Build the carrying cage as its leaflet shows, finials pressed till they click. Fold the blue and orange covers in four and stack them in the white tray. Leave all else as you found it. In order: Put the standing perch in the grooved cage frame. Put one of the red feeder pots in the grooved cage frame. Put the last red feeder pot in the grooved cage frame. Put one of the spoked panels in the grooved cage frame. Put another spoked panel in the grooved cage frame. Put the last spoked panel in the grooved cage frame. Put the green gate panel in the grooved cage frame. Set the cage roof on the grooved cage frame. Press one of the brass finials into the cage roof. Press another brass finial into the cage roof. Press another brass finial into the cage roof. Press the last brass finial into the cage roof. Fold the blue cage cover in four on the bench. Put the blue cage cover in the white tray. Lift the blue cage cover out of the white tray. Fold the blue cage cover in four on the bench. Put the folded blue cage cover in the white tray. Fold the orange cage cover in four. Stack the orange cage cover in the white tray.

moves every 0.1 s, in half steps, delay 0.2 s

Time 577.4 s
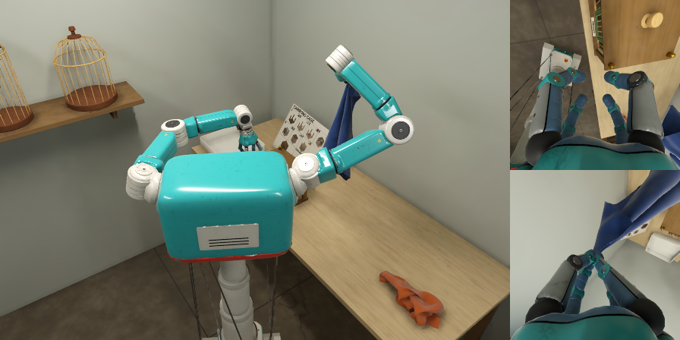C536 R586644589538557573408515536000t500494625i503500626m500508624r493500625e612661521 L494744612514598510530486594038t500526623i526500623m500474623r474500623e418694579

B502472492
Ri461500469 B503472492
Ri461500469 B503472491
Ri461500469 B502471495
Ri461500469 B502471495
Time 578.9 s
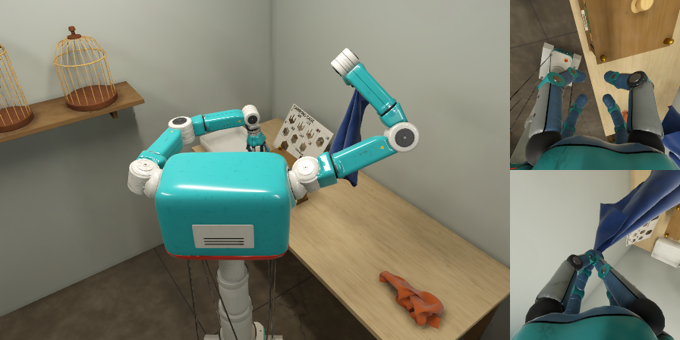C536 R593644579544557569412515544000t500494625i503500626m500508624r493500625e613661509 L503744610515598509539486591038t500526623i526500623m500474623r474500623e425694584

Ri461500469 B502467492
Ri461500469 B502467492
Ri461500469 B502466492
Ri461500469 B502466492
Ri461500469 B502465493
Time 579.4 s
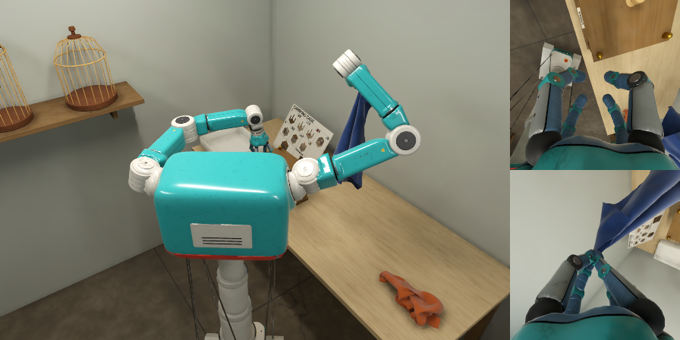C536 R595644575546557568413515547000t500494625i503500626m500508624r493500625e612661504 L506744610516598508542486590038t500526623i526500623m500474623r474500623e427694586

Ri461500469 B501465493
Ri461500469 B501465494
Ri461500469 B502465492
Ri461500469 B502464492
Ri461500469 B501464497
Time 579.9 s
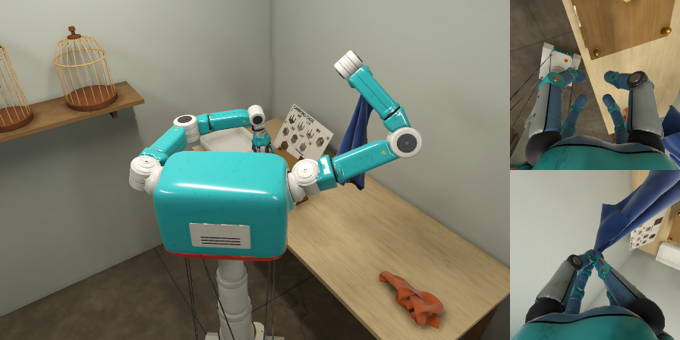C536 R597644572548557566415515550000t500494625i503500626m500508624r493500625e612661500 L509744609516598508544486588038t500526623i526500623m500474623r474500623e430694588

Ri461500469 B501464497
Ri461500469 B501464495
Ri461500469 B501463495
Ri461500469 B501463495
Ri461500469 B501463494
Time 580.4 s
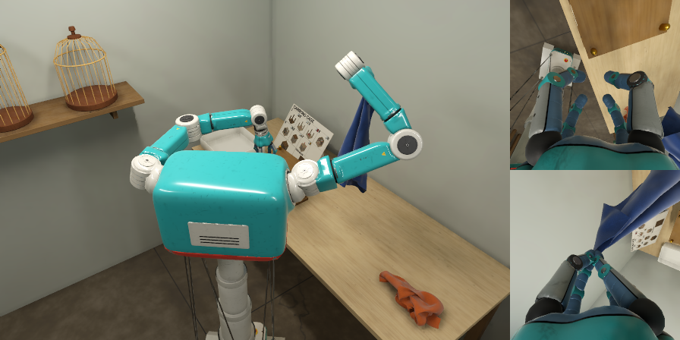C536 R598644570549557566415515551000t500494625i503500626m500508624r493500625e612661499 L510744609516598508545486588038t500526623i526500623m500474623r474500623e431694589

Ri461500469
Ri461500469 B501463497
Ri461500469
Ri461500469
Ri461500469 B501463497
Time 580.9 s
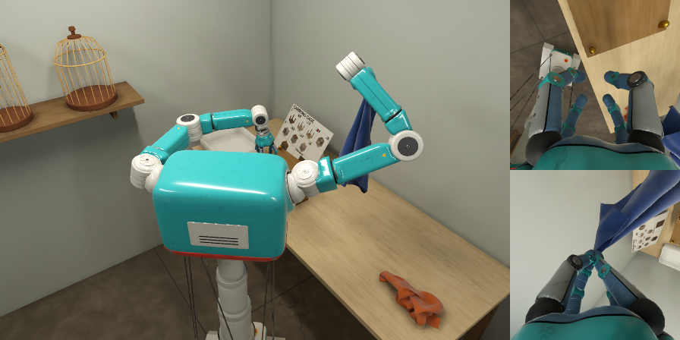C536 R598644569550557565416514552000t500494625i503500626m500508624r493500625e612661498 L512744608516598507546486587038t500526623i526500623m500474623r474500623e431694589

Ri461500469 B501462487
Ri461500469 B501462473
R501496492i461500469 L502496494 B501462459
R503498492i461500469 B502460450
Ri461500469 B502458444
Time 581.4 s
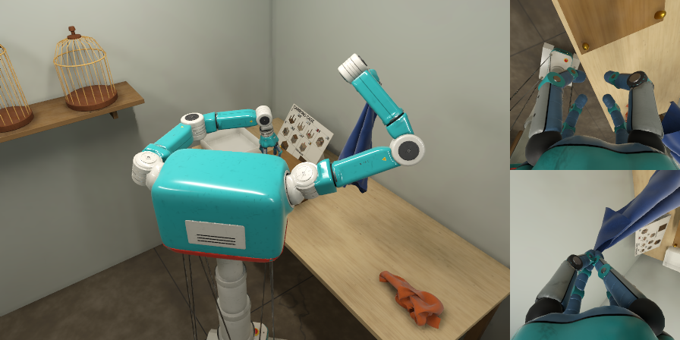C536 R603643558555557560421515559000t500494625i503500626m500508624r493500625e610661486 L520744605517598506554486583038t500526623i526500623m500474623r474500623e439694593

R502498500i461500469 B503457446
Ri461500469 B503454455
Ri461500469 B503452463
Ri461500469 B502451476
B501449492
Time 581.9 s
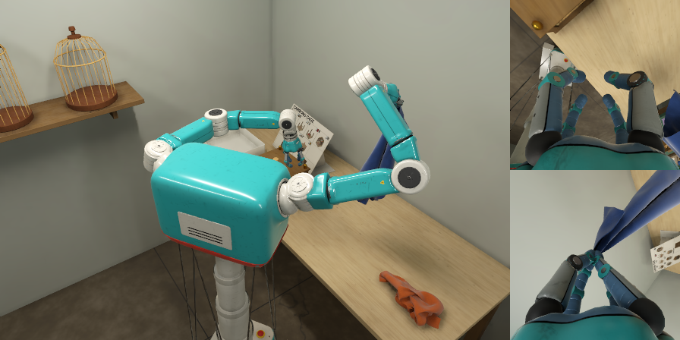C536 R612643527569557545438514577000t500494625i503500626m500508624r493500625e602661455 L544744593518598502573486567038t500526623i526500623m500474623r474500623e462694601

R500498504 L498498502 B501448503
B501448499
Rm500468474 B503447493
B507447478
B511446470
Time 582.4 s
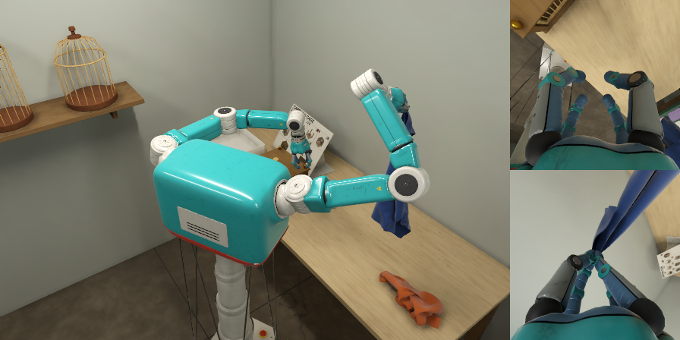C536 R614643519572557540443515581000t500494625i503500626m500508624r493500625e598661448 L551744590518598500577486562038t500526623i526500623m500474623r474500623e470694604

R504500504 B513445461
B515444451
R496496496 L500496496 B517443448
Ri461500469 B518440448
B518439449
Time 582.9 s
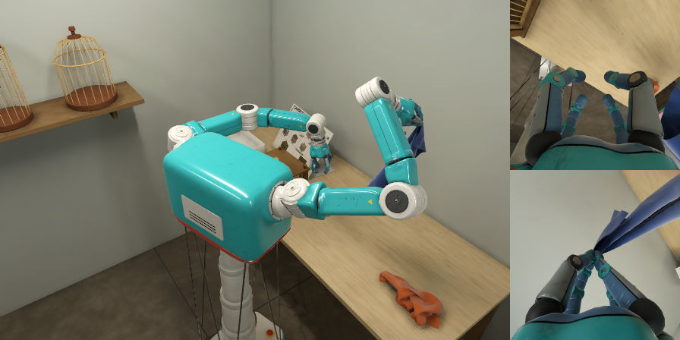C536 R618643495579557523463514592000t500494625i503500626m500507624r493500625e587661430 L572744579517598497589486543038t500526623i526500623m500474623r474500623e497694611

R502500500 B516437451
B514435459
R496496498i461500469 B512433472
Ri461500469 L498498500 B508431486
R502498502i461500469 B503430499
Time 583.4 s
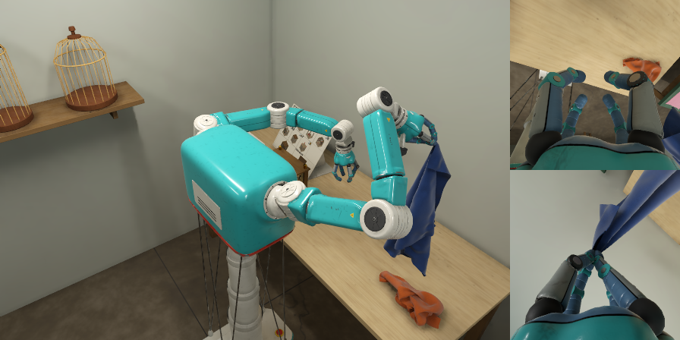C536 R618644472582557504485514598000t500494625i503500626m500507624r493500625e573661416 L592744564516598493597486521038t500526623i526500623m500474623r474500623e526694612

Ri461500469
Ri461500469 L492494499
R496496504i461500469
R498496498i461500469 L498498498
Ri461500469
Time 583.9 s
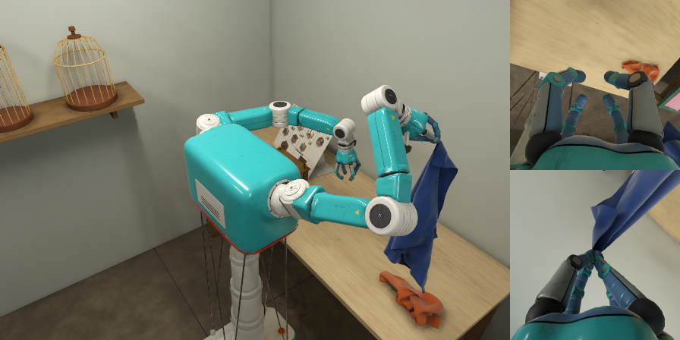C536 R621644479582557507481515597000t500494625i503500626m500507624r493500625e578661420 L591744569516598493596486525038t500526623i526500623m500474623r474500623e523694614

Ri461500469
Ri461500469
R503498510
R501498510
hold
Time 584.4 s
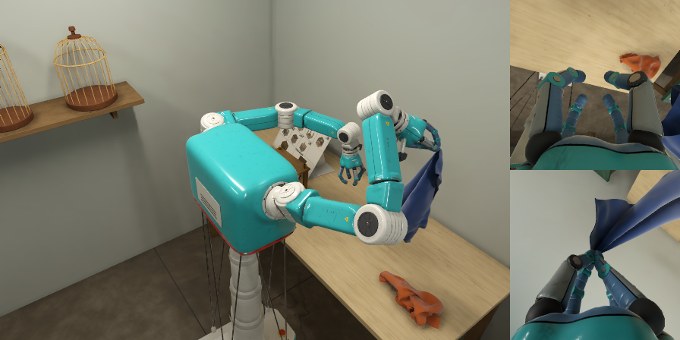C536 R621644475582557505483514598000t500494625i503500626m500507624r493500625e575661418 L593744566516598493596486522038t500526623i526500623m500474623r474500623e526694614

L495494492 B502501494
R491496483 L497494488
R505500508 L504500504
R504500506 L506502506
hold
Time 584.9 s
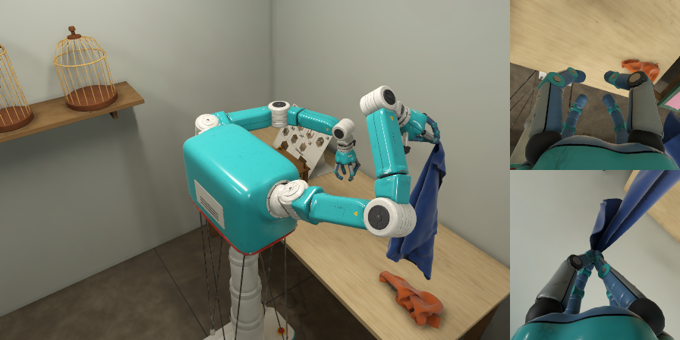C536 R622644478582557507482515597000t500494625i503500626m500507624r493500625e577661420 L593744569516598493596486524038t500526623i526500623m500474623r474500623e524694614

R491494487 L493492490
R498494502 L496496502
hold
R506500506
hold
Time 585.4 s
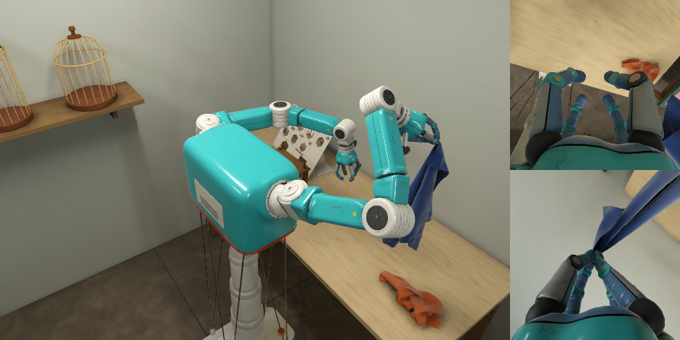C536 R621644477582557507482515597000t500494625i503500626m500507624r493500625e577661419 L592744568516598493596486524038t500526623i526500623m500474623r474500623e524694614

hold
L496496500
hold
hold
hold
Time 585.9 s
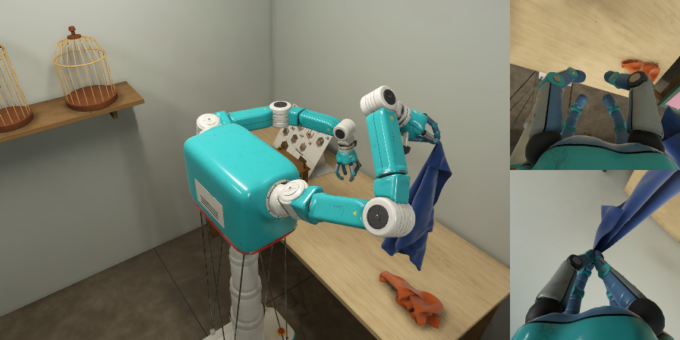C536 R621644477582557507482515597000t500494625i503500626m500507624r493500625e577661419 L592744568516598493596486524038t500526623i526500623m500474623r474500623e524694614

hold
hold
hold
hold
hold
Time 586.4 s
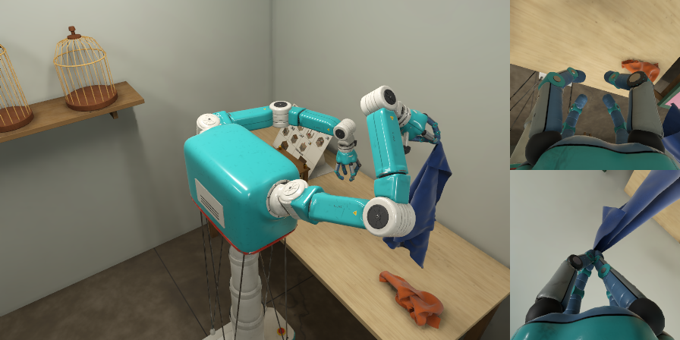C536 R621644477582557507482515597000t500494625i503500626m500507624r493500625e577661419 L592744568516598493596486524038t500526623i526500623m500474623r474500623e524694614

hold
hold
hold
hold
L498498498
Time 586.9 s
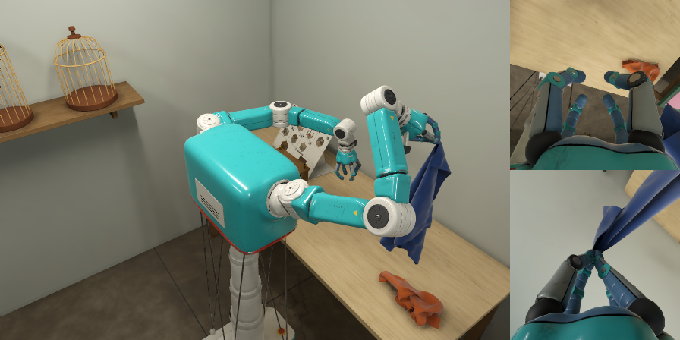C536 R622644477582557507482515597000t500494625i503500626m500507624r493500625e577661419 L592744568516598493596486524038t500526623i526500623m500474623r474500623e524694614

hold
hold
hold
hold
hold
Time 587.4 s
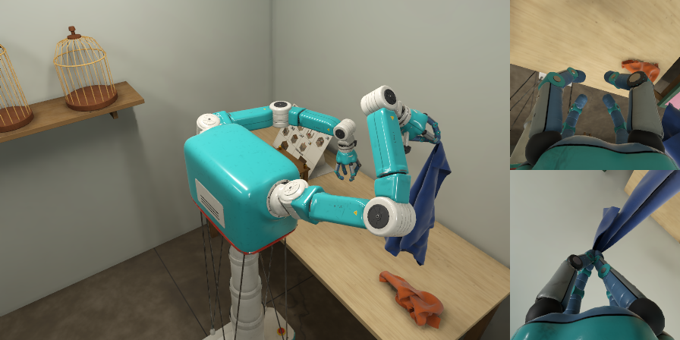C536 R622644477582557507482514597000t500494625i503500626m500507624r493500625e577661419 L592744568516598493596486524038t500526623i526500623m500474623r474500623e524694614

R496496498
Ri461500469
hold
R498498498
hold
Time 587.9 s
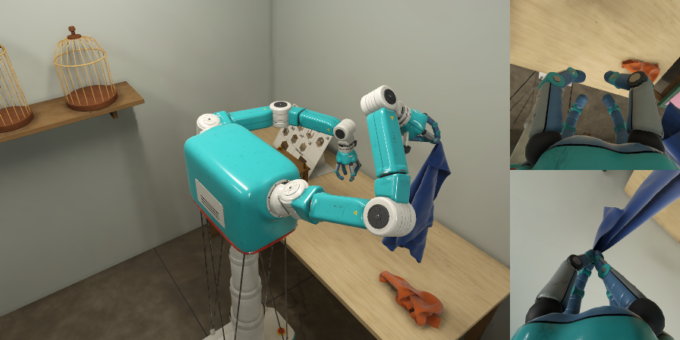C536 R621644477582557507482515597000t500494625i503500626m500507624r493500625e577661419 L592744568516598493596486524038t500526623i526500623m500474623r474500623e524694614

Ri461500469
Ri461500469
hold
hold
hold
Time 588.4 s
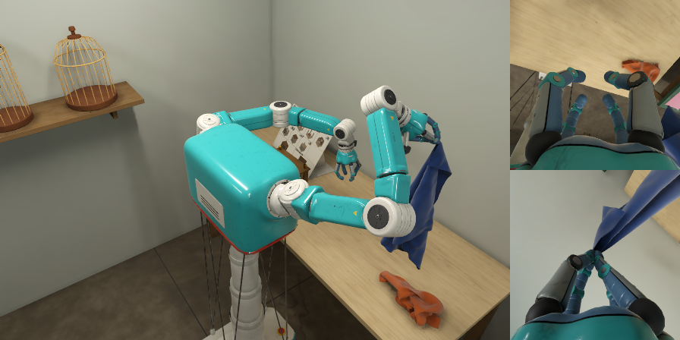C536 R621644477582557507482514597000t500494625i503500626m500507624r493500625e577661419 L592744568516598493596486524038t500526623i526500623m500474623r474500623e524694614

Ri461500469
Ri461500469
hold
hold
hold
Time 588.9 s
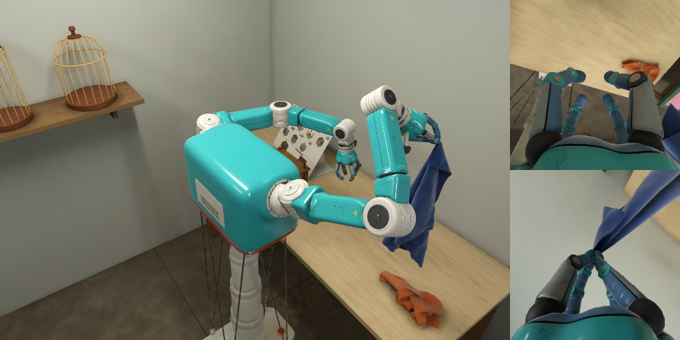C536 R621644477582557507482514597000t500494625i503500626m500507624r493500625e577661419 L592744568516598493596486524038t500526623i526500623m500474623r474500623e524694614

hold
hold
hold
hold
hold
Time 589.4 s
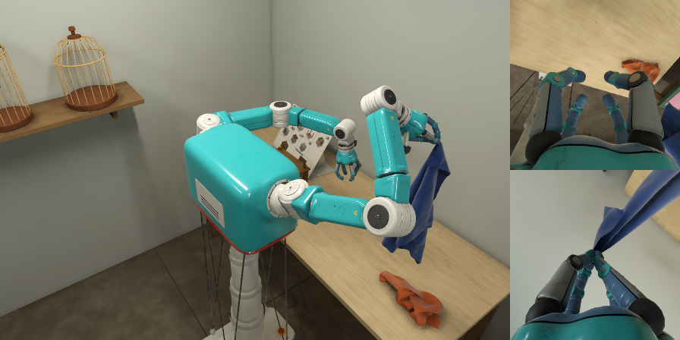C536 R621644477582557507482515597000t500494625i503500626m500507624r493500625e577661419 L592744568516598493596486524038t500526623i526500623m500474623r474500623e524694614

hold
hold
Ri461500469
Ri461500469
Ri461500469
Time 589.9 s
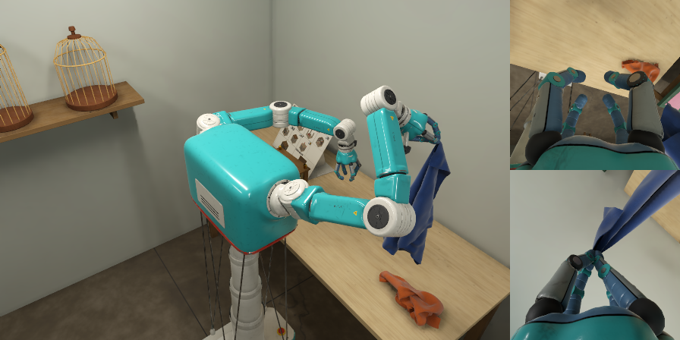C536 R621644477582557507482515597000t500494625i503500626m500507624r493500625e577661419 L592744568516598493596486524038t500526623i526500623m500474623r474500623e524694614

Lt500501500i501500500m500498500r498500500
R503498516500496500500 L492500507497500492500t500510500i510500500m500490500r490500500
R511500543500490498500 L479506519491500479500t500511500m500489500r489500500
R516500563500488498500i461500469 L468510530486500471500i509500500
R516500569500486498500i461500469 L464512534484500469500
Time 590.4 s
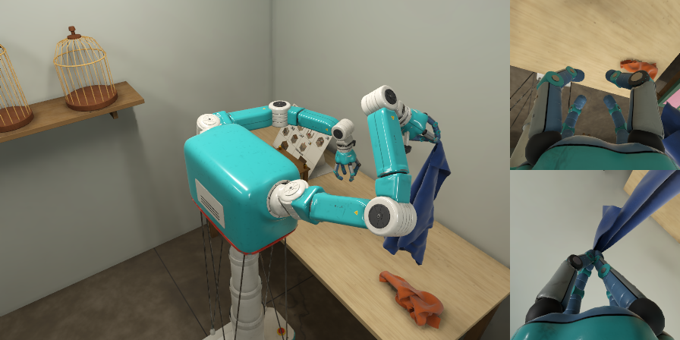C536 R623644483582557511477515596000t500494625i503500626m500507624r493500625e579661421 L590745570526596489594478525055t500535623i534500623m500466623r466500623e521696621

R516502565500486498500i461500469 L466510530484500469500i502500500
R514502561500486498500i461500469 L468510526484500469500
R510502561500488498500i461500469 L468508526484500469500
R506500565502488498500i461500469 L466508528484500469500
R504500566502486496500i461500469 L468506528484500469500
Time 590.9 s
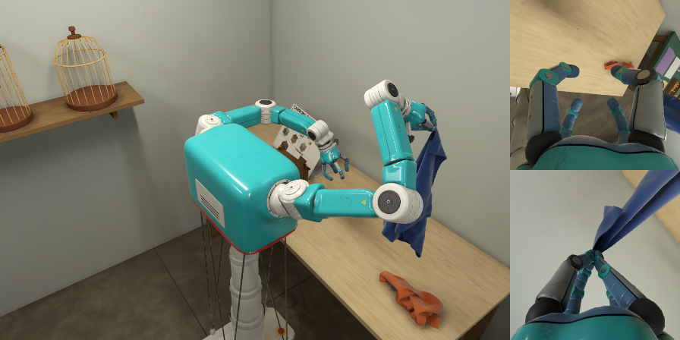C536 R627646501580556520466515593000t500494625i503500626m500507624r493500625e586658430 L582748578552582475584455530060t500537623i537500623m500463623r463500623e505706642

R502500564500486496500i461500469 L470504524484500471500
R500502560500486498500i461500469 L471502522484500471500
R496502560500486498500i461500469e514492531 L471502522486500471500
R494500562502486498500i461500469e512492531 L472502524484500473500
R492500564502486496500i461500469 L473500522484500475500
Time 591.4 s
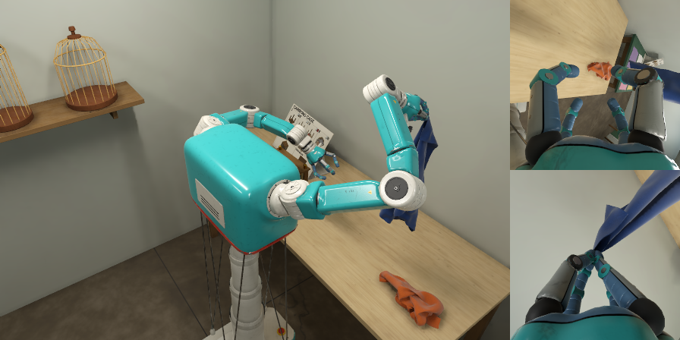C536 R628647517578554530456515588000t500494625i503500626m500507624r493500625e591656440 L576749584570563466571441537060t500537623i537500623m500463623r463500623e486719653

R492500564502486496500i461500469 L475500522484500475500
R492500564500486498500i461500469 L475500520484502475500
R490500563500486498500i461500469 L475502520483502477500
R488502563502484498500i461500469 L475502518483500477500
R486502563502486496500i461500469 L475500518484500475500
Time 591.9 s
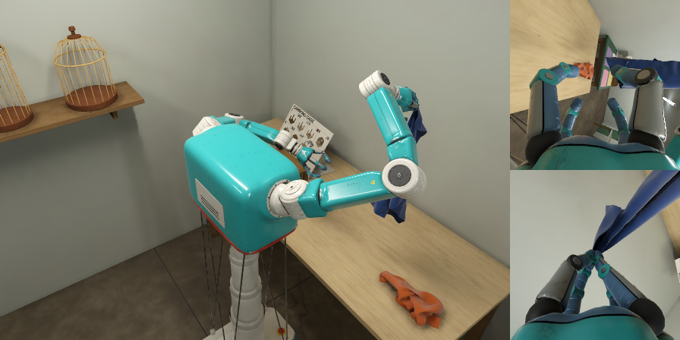C536 R626647535575553540445515582000t500494625i503500626m500507624r493500625e595655451 L569749590582539457557433547060t500537623i537500623m500463623r463500623e467730656

R484500563502486496500i461500469 L477502517484500475500e437548484
R482500565500486498500i461500469 L477502519484500475500e441546480
R480502563500486498500i461500469 L479500517483500477500e449538481
R483500545502490498500i461500469 L483500513489500483500e467522488
R491498519502494498500i461500469 L492498505495500492500
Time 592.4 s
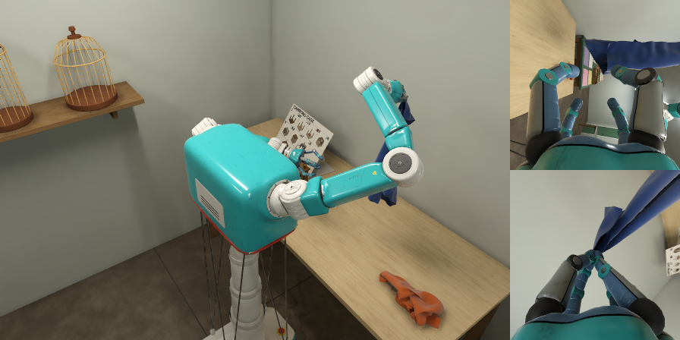C536 R621649552570551550435516574000t500494625i503500626m500507624r493500625e598654463 L563749595588513454541430558060t500537623i537500623m500463623r463500623e451741652

Ri461500469 L498498500
Ri461500469
Ri461500469
Ri461500469
Ri461500469
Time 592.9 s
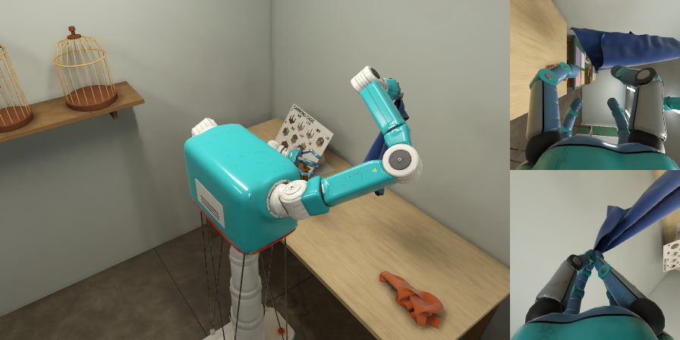C536 R620649555569550553433515573000t500494625i503500626m500507624r493500625e598655464 L563749596588509453539430560060t500537623i537500623m500463623r463500623e449742652

Ri461500469
Ri461500469
R498496498i461500469 L498498498
Ri461500469
R498496496i461500469
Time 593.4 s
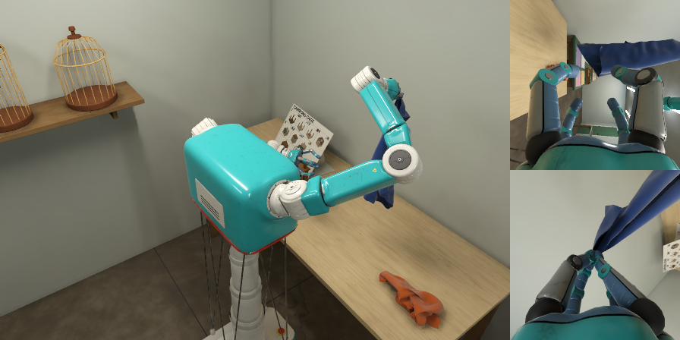C536 R620649555569550553433515573000t500494625i503500626m500507624r493500625e598655464 L563749596588509453539430560060t500537623i537500623m500463623r463500623e449742651

Ri461500469 L498496498
Ri461500469
R498498500i461500469
Ri461500469
Ri461500469
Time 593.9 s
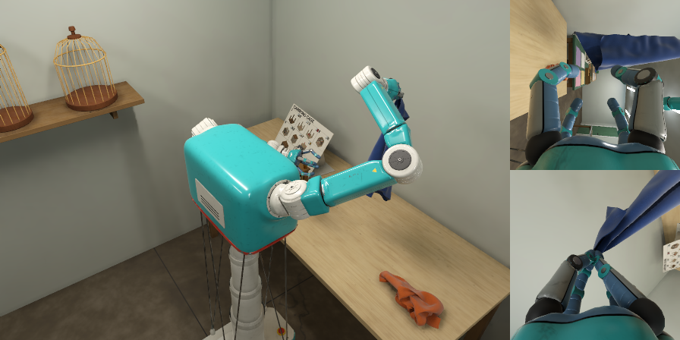C536 R620649555569550553433515573000t500494625i503500626m500507624r493500625e598655464 L563749595588509453539430560060t500537623i537500623m500463623r463500623e449742651

Ri461500469
Ri461500469
Ri461500469
Ri461500469
Ri461500469
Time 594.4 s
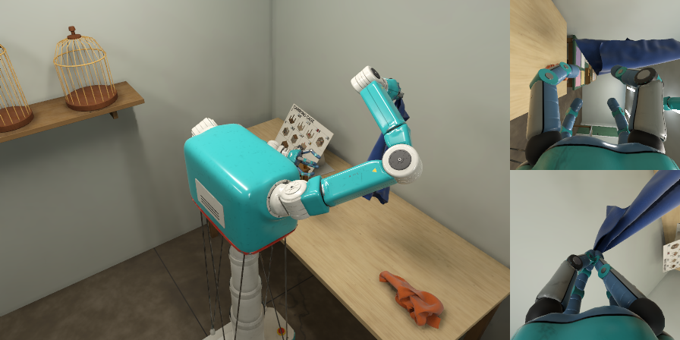C536 R620649555569550553433515573000t500494625i503500626m500507624r493500625e598655464 L563749595588509453539430560060t500537623i537500623m500463623r463500623e449742651

Ri461500469
Ri461500469
Ri461500469
Ri461500469
Ri461500469
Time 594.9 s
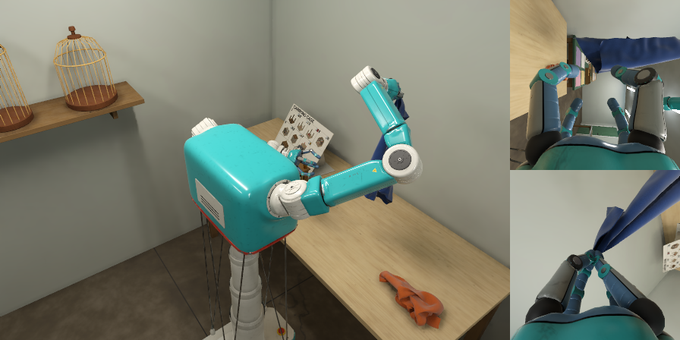C536 R620649555569550553433515573000t500494625i503500626m500507624r493500625e598655464 L563749595588509453539430560060t500537623i537500623m500463623r463500623e449742651

Ri461500469
Ri461500469
Ri461500469
Ri461500469
Ri461500469
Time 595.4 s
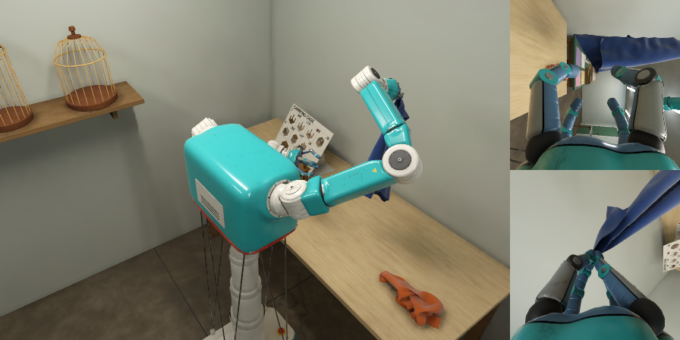C536 R620649555569550553433515573000t500494625i503500626m500507624r493500625e598655464 L563749595588509453539430560060t500537623i537500623m500463623r463500623e449742651

Ri461500469
Ri461500469
Ri461500469
Ri461500469
Ri461500469
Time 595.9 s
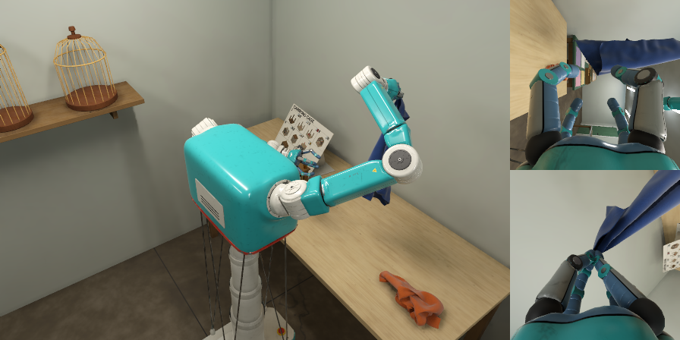C536 R620649555569550553433515573000t500494625i503500626m500507624r493500625e598655464 L563749595588509453539430560060t500537623i537500623m500463623r463500623e449742651

Ri461500469
Ri461500469
Ri461500469
Ri461500469
Ri461500469
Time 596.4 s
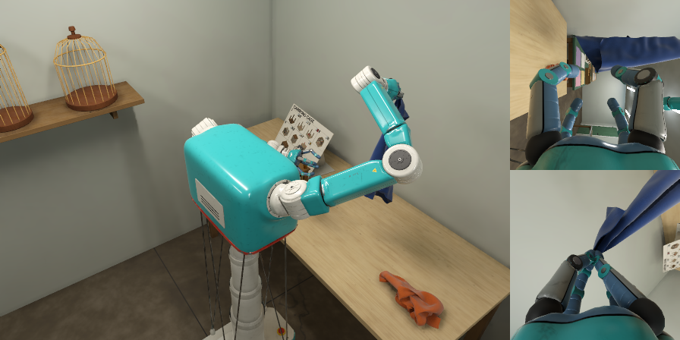C536 R620649555569550553433515573000t500494625i503500626m500507624r493500625e598655464 L563749595588509453539430560060t500537623i537500623m500463623r463500623e449742651

Ri461500469
Ri461500469
Ri461500469
Ri461500469
Ri461500469
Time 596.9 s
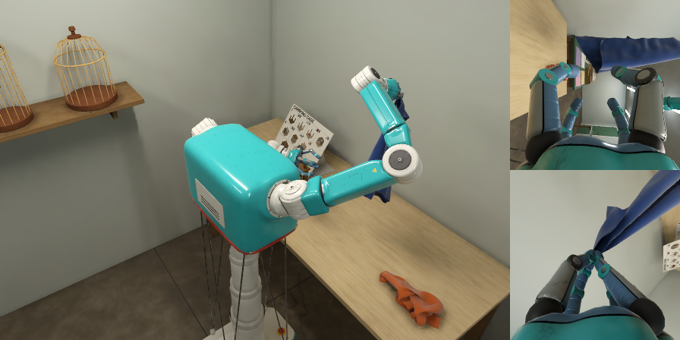C536 R620649555569550553433515573000t500494625i503500626m500507624r493500625e598655464 L563749595588509453539430560060t500537623i537500623m500463623r463500623e449742651

Ri461500469
Ri461500469
Ri461500469
Ri461500469
Ri461500469
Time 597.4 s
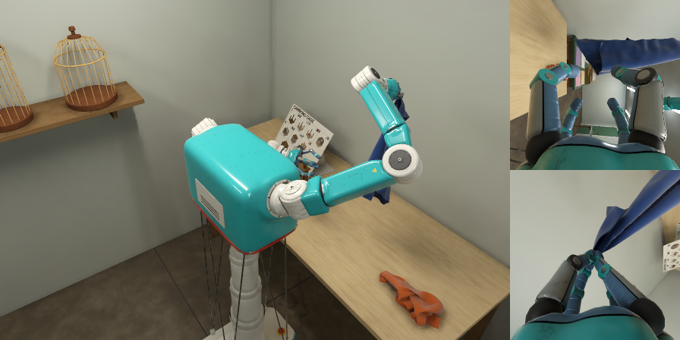C536 R620649555569550553433515573000t500494625i503500626m500507624r493500625e598655464 L563749595588509453539430560060t500537623i537500623m500463623r463500623e449742651

Ri461500469
Ri461500469
Ri461500469
Ri461500469
Ri461500469
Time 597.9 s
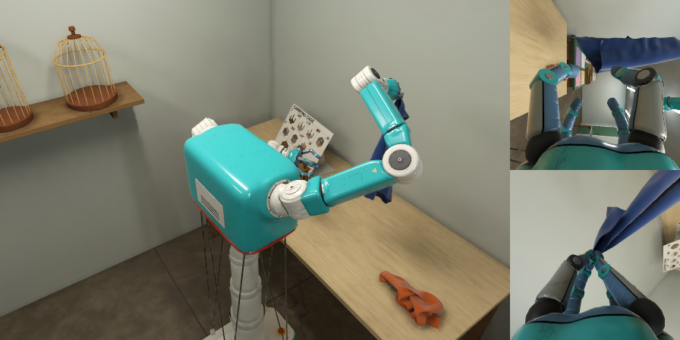C536 R620649555569550553433515573000t500494625i503500626m500507624r493500625e598655464 L563749595588509453539430560060t500537623i537500623m500463623r463500623e449742651

Ri461500469
Ri461500469
Ri461500469
Ri461500469
Ri461500469
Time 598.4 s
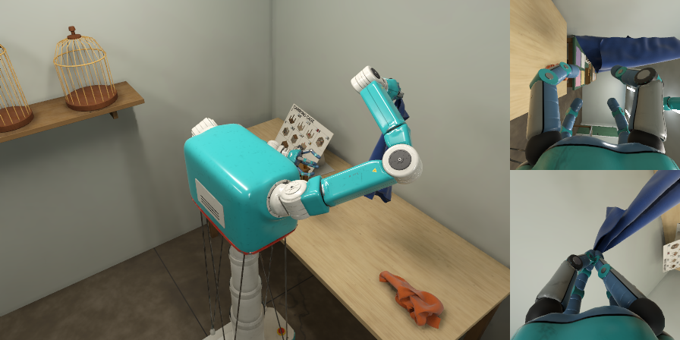C536 R620649555569550553433515573000t500494625i503500626m500507624r493500625e598655464 L563749595588509453539430560060t500537623i537500623m500463623r463500623e449742651

Ri461500469
Ri461500469
Ri461500469
Ri461500469
Ri461500469
Ri461500469
Ri461500469
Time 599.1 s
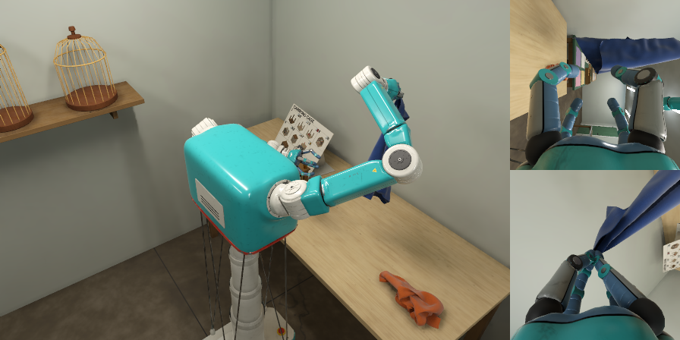C536 R620649555569550553433515573000t500494625i503500626m500507624r493500625e598655464 L563749595588509453539430560060t500537623i537500623m500463623r463500623e449742651

Ri461500469
Ri461500469
Ri461500469
Ri461500469
Ri461500469
Ri461500469
Ri461500469
Ri461500469
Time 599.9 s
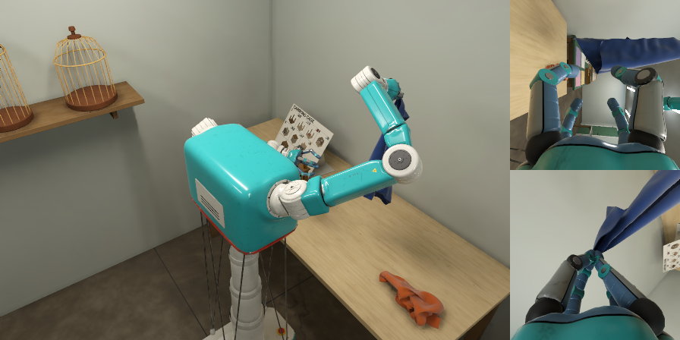C536 R620649555569550553433515573000t500494625i503500626m500507624r493500625e598655464 L563749595588509453539430560060t500537623i537500623m500463623r463500623e449742651

Ri461500469
Ri461500469
Ri461500469
Ri461500469
Ri461500469
Ri461500469
Ri461500469
Ri461500469
Ri461500469
Ri461500469
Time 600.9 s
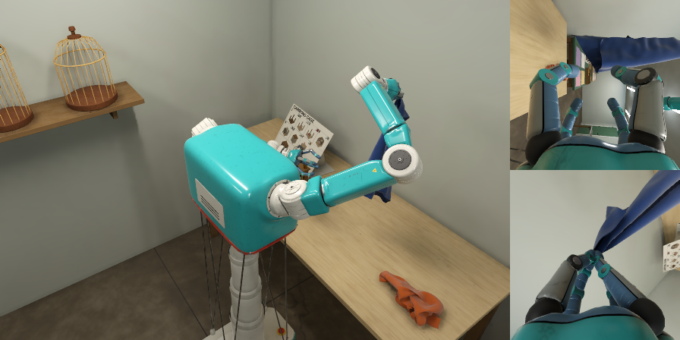C536 R620649555569550553433515573000t500494625i503500626m500507624r493500625e598655464 L563749595588509453539430560060t500537623i537500623m500463623r463500623e449742651

Ri461500469
Ri461500469
Ri461500469
Ri461500469
Ri461500469
Ri461500469
Ri461500469
Ri461500469
Ri461500469
Ri461500469
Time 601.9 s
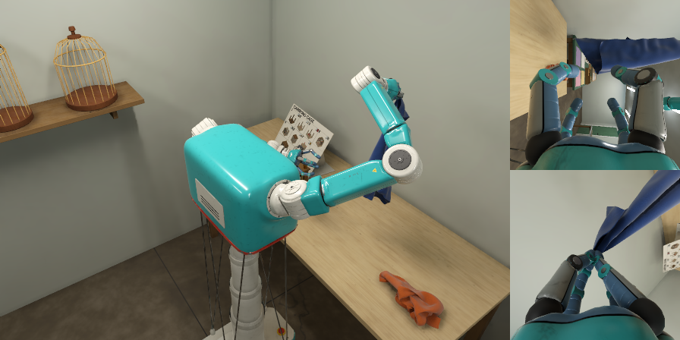C536 R620649555569550553433515573000t500494625i503500626m500507624r493500625e598655464 L563749595588509453539430560060t500537623i537500623m500463623r463500623e449742651

Ri461500469
Ri461500469
Ri461500469
Ri461500469
Ri461500469
Ri461500469
Ri461500469
Ri461500469
Ri461500469
Ri461500469
